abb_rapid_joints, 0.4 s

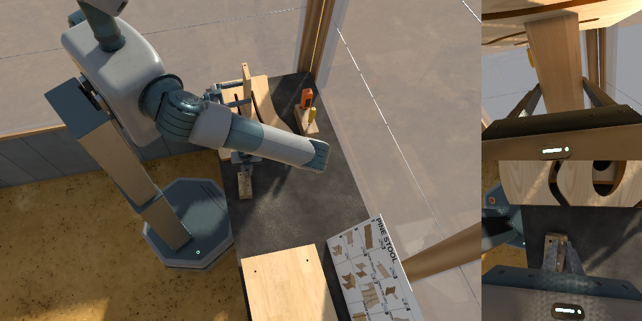R joints 54 37 -126 113 32 -58 50, 307 -207 765, 0 0 -100, 80 -60 0, 19. L joints 3 28 -54 91 69 29 132, 545 57 919, 87 -49 1, 49 87 4, 100. Torso joints 932. Base. Camera -110 -730 2099, 29 39 -88, 75 -66 -5
T_ROB_R: MoveAbsJ [54.3,37.2,-125.7,112.8,31.7,-58.4,50.4], vmax, fine, tool0;
T_ROB_R: g_MoveTo 19.5;
T_ROB_L: MoveAbsJ [3.4,27.6,-54.5,91.0,68.8,28.7,132.2], vmax, fine, tool0;
T_ROB_L: g_MoveTo 99.8;
Set_torso [932.4];
Set_base [0.0,0.0,0.0];

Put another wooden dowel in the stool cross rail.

T_ROB_R: MoveAbsJ [53.7,36.9,-125.6,111.8,31.6,-57.9,50.2], vmax, fine, tool0;
T_ROB_L: MoveAbsJ [3.6,27.7,-55.0,91.0,68.2,29.5,133.4], vmax, fine, tool0;
T_ROB_L: g_MoveTo 89.7;
